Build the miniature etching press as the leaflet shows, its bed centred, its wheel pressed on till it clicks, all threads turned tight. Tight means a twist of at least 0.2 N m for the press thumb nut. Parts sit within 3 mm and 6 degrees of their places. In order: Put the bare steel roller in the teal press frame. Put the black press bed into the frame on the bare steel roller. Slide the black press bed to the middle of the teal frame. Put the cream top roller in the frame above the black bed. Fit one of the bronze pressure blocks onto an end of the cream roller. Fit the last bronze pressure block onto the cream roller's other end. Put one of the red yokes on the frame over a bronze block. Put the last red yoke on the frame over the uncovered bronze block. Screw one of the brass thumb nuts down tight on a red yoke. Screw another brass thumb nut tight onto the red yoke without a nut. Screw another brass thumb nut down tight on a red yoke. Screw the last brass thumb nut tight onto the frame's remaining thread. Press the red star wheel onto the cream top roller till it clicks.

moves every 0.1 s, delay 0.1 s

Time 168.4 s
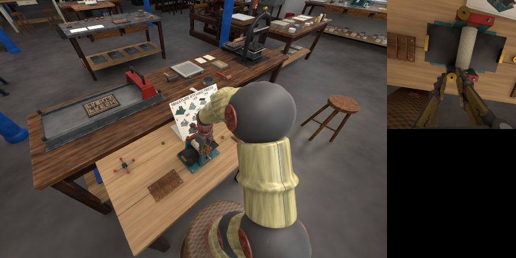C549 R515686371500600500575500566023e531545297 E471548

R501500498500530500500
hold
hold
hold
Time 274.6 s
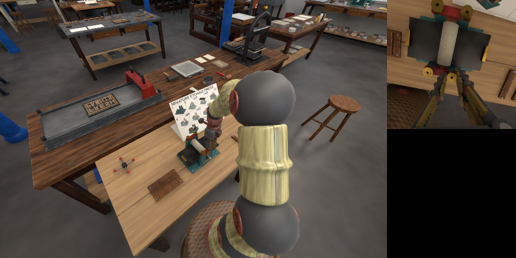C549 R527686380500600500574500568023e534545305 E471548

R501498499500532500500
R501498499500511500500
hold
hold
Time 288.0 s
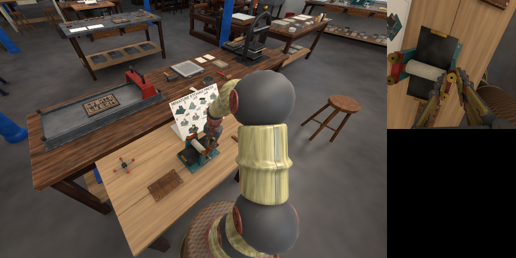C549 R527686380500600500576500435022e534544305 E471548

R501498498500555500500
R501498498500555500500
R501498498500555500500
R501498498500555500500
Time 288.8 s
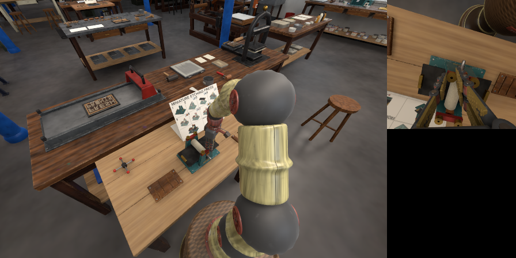C549 R527686380500600500430500428022e534544305 E471548

R501498499500556499500
R501498499500555500500
R501498499500555500500
R501498499500555500500
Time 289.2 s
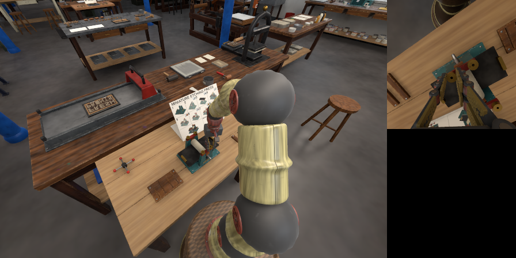C549 R527686380500600500400500503022e534544305 E471548

R501498498500555500500
R501498498500555499500
R501498498500555499500
R501498498500554499500
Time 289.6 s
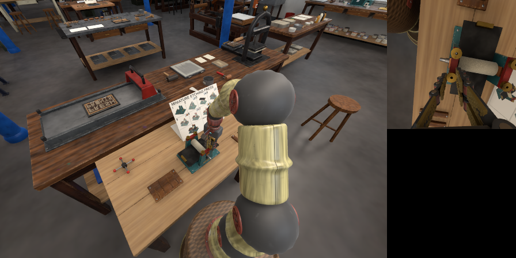C549 R527686380500600500435500576022e534544305 E471548

R501498499500554499500
R501498499500555499500
R501498499500555499500
R501498499500555499500
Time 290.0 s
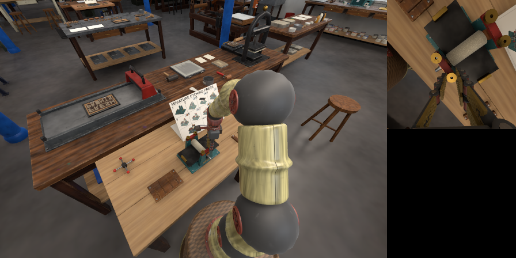C549 R527686380500600500511500599022e534544305 E471548

R501498498500555500500
R501498498500555500500
R501498498500555499500
R501498498500551499510
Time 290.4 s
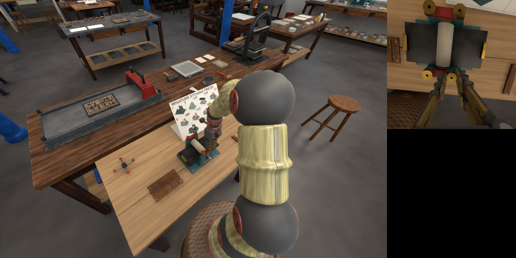C549 R527686380500600500580500560022e534544305 E471548

R501498498500532499500
hold
hold
R501498498500500500500
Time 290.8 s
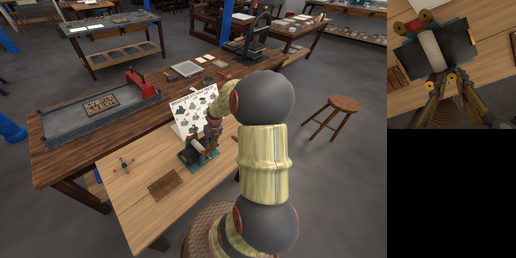C549 R527686380500600500594500535029e534544305 E471548

hold
R500499500500496500500
R500499500500477500500
R500499499500457500500
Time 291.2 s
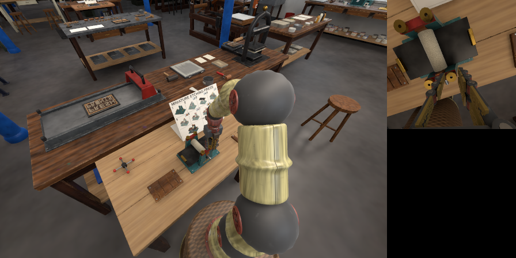C549 R527686380500600500588500548033e534545305 E471548

R500498498500447500500
R500498498500445500500
R500498499500446500500
R500499499500446500500
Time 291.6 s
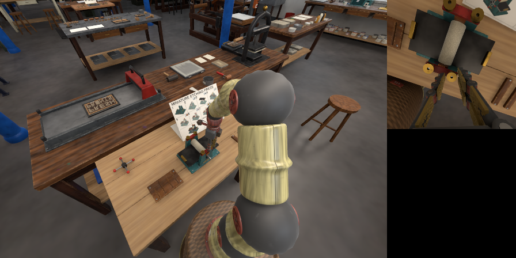C549 R527686380500600500526500596033e534545305 E471548

R501499499500445500500
R501499499500445500500
R501498499500446501500
R500498498499446501500
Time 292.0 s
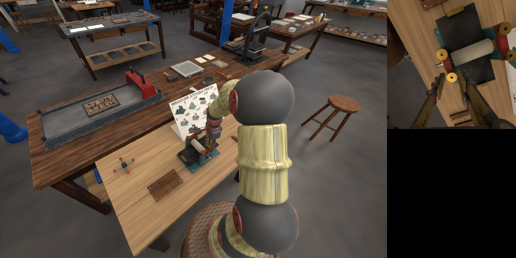C549 R527686380500600500447500585033e534545305 E471548

R500498499500446500500
R500499500500445500500
R500499499500445500500
R501498499500446500500
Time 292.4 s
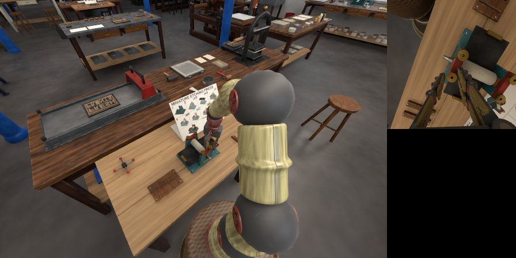C549 R527686380500600500402500519033e534545305 E471548

R501498499500446500500
R500498499500445500500
R500499499500445500500
R500499499500446500500
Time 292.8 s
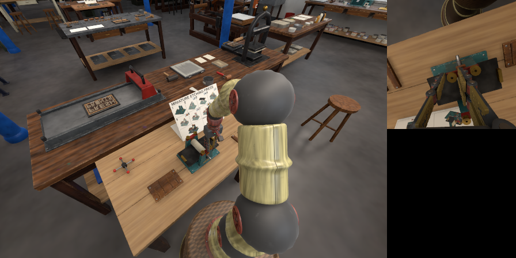C549 R527686380500600500420500441033e534545305 E471548

R500499499500446500500
R500498499500446500500
R500498499500445500500
R500498499500445500500
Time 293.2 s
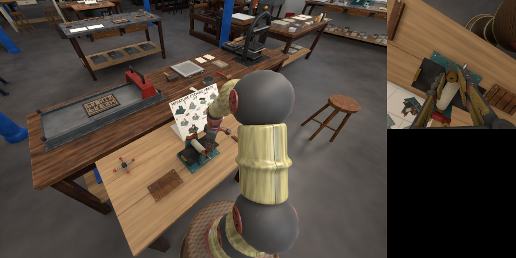C549 R527686381501600500489500401033e534544305 E471548

R500499499500446500500
R500499499500446500500
R500499499500445500500
R500498499499445500500
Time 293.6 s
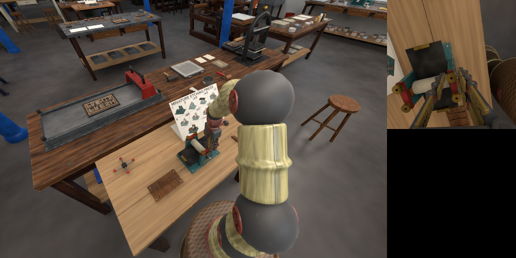C549 R527686381501600500565500424033e534545305 E471548

R500498498499446500500
R500498499500450501500
R500499499500468501500
hold
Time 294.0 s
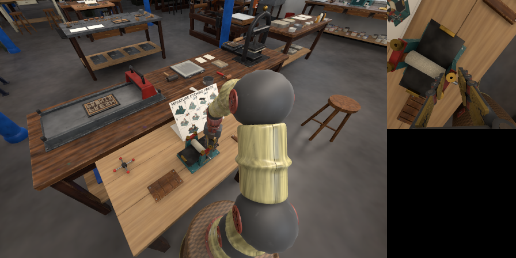C549 R527686381500600500598500482033e534545306 E471548

hold
R500498499501500500467
hold
R500498498500500500500
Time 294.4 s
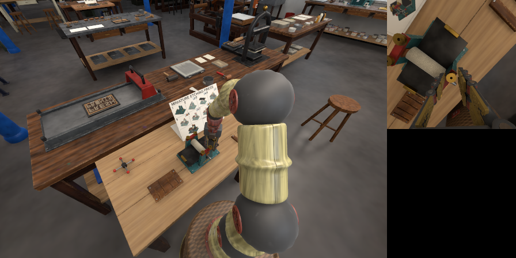C549 R527686381500600500599500483032e534544305 E471548

hold
hold
hold
hold
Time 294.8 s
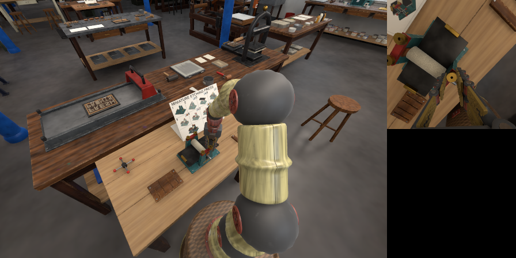C549 R527686380500600500599500483023e534544305 E471548

hold
hold
hold
R501498499500523500500
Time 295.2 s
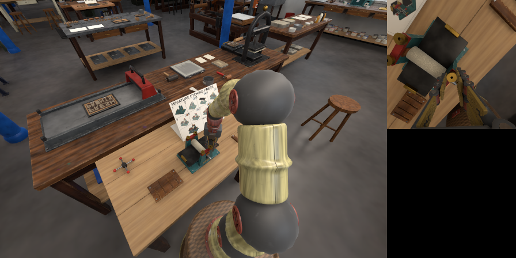C549 R527686380500600500599500483023e534544305 E471548

R501498499500546500500
R502498499500554499500
R502498499500555499500
R502498499500555499500
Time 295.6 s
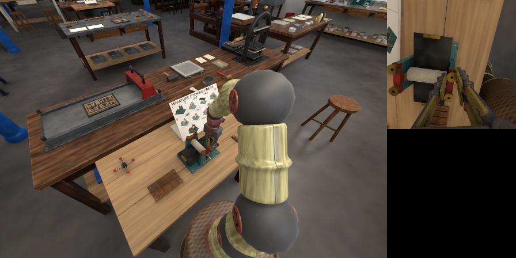C549 R527686380500600500562500421023e534544305 E471548

R502498498500555499500
R502498498500555499500
R502498498500556500500
R502498498500556500500
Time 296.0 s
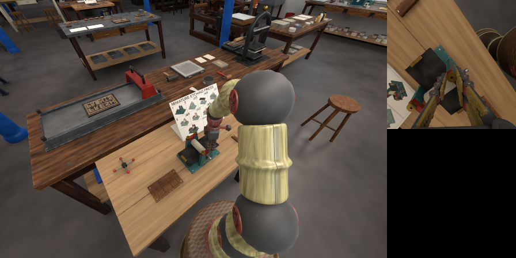C549 R527686380500600500484500401023e534544305 E471548

R502498498500555500500
R501498498500555499500
R501498498500555499500
R501498498500555500500
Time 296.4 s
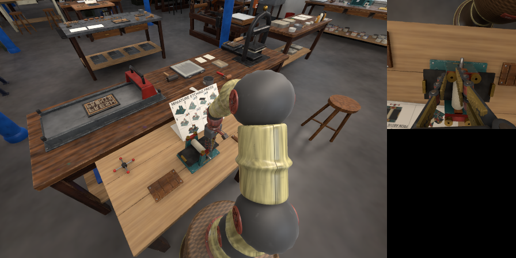C549 R527686380500600500417500444023e534544305 E471548

R501498498500555500500
R501498498500555500500
R501498498500556500500
R501498498500556500500
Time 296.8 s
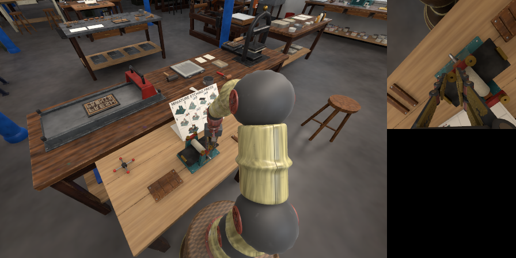C549 R527686380500600500403500523023e534544305 E471548

R500498498500555500500
R500498498500555500500
R500498498500555500500
R500498498500554499500
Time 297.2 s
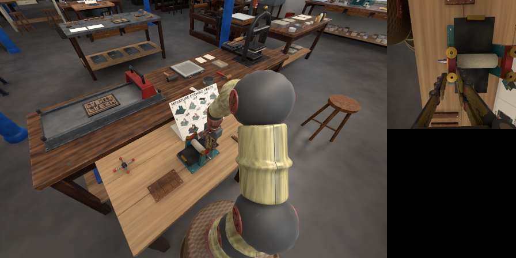C549 R527687380500600500451500587023e534544305 E471548

R500498499500554499500
R500498499500555500500
R500498499500551500500
R501498499500532500500
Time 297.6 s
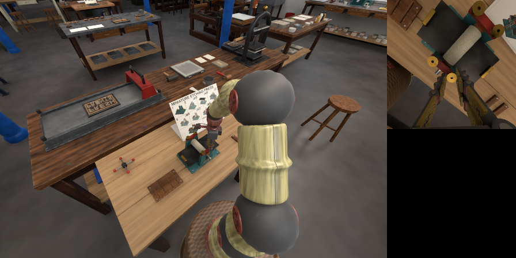C549 R527686380500600500527500596023e534545305 E471548

R502498498500512500500
hold
hold
R502498498500510499500
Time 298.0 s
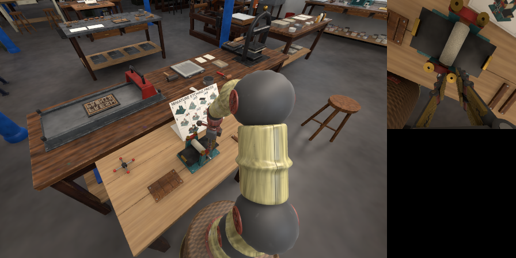C549 R527686380500600500537500593023e534544305 E471548

R502498498500518499500
R501498498500514500500
hold
hold
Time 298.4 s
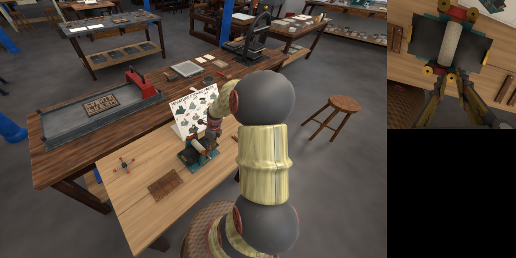C549 R527686380500600501552499586023e534544305 E471548

R500499499500500500500
hold
hold
hold
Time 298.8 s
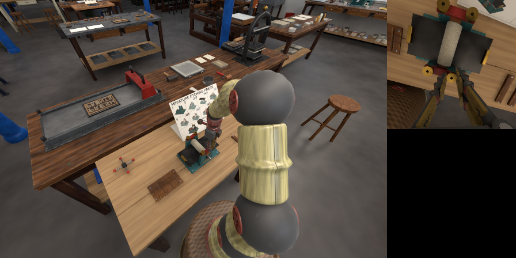C549 R527687381500600501552499586023e534545305 E471548

R500499499500500500510
hold
hold
hold
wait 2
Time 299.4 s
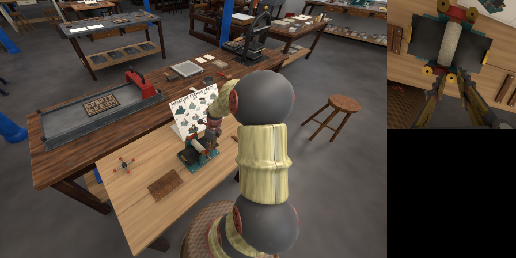C549 R527686381500600501552499586033e534545305 E471548

hold
hold
R501489498500501500500
R500478496499500499506
R495468493500496499500
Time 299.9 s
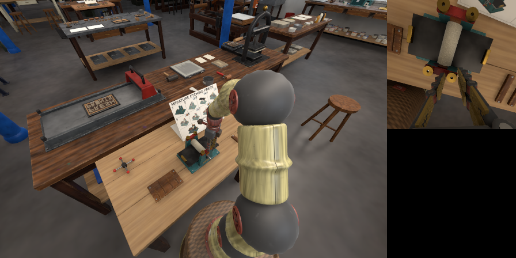C549 R527684380500600500552500585033e534543302 E471548

R488468489500492500500
R480480483500487500500
R476496480500484500500
R480515484500486501500
